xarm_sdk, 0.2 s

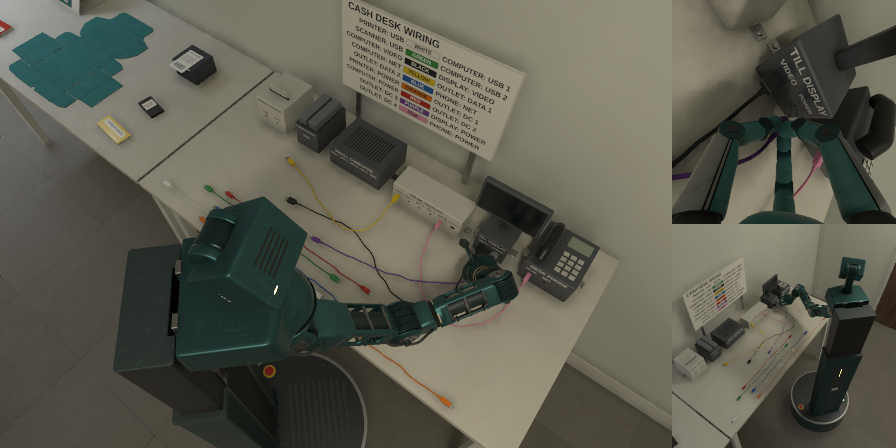R 645 256 55, 53 53 -67, 85 -38 37, 2, tips 0 -12 152, 1 1 146, -12 7 152. Base. Camera 158 -327 1292, 4 53 -85, 99 -12 -3
arm.set_servo_cartesian([645.1, 255.8, 54.6, 151.0, -40.3, 85.6])
arm.set_gripper_position(9)
arm.move_thumb(0.0, -12.4, 151.8)
arm.move_index(1.2, 0.7, 146.2)
arm.move_middle(-11.6, 6.7, 152.2)
base.move(0.0, 0.0, 0.0)

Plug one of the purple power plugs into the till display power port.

arm.set_servo_cartesian([644.9, 255.9, 53.7, 151.0, -40.2, 85.5])
arm.set_gripper_position(2)
arm.move_thumb(-1.0, 1.6, 143.8)
arm.move_index(-0.9, -0.3, 145.1)
arm.move_middle(5.4, -8.3, 140.1)
